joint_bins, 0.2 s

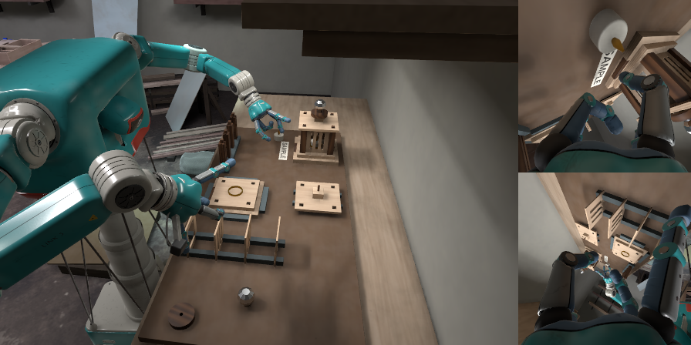R joints 7 81 9 125 101 -63 -104, 407 -336 227, 46 54 -70, -76 65 0, 28, tips 0 -21 123, 94 0 110, 0 20 123, -94 0 110. L joints 43 62 -50 109 59 -43 -74, 534 218 72, 56 -46 -69, 64 77 0, 56, tips 0 35 123, -17 0 79, 0 -35 123, -93 0 111. Torso joints 493. Camera 519 -827 671, -3 81 -59, 100 3 -1

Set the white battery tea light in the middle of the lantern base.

128 128 128 128 128 128 128 57 128 128 128 128 128 128 128 128 128 128 128 128 129 135 136 141 118 112 155 115 128 128 128 128 128 128 128 128 128 128 128 128 128
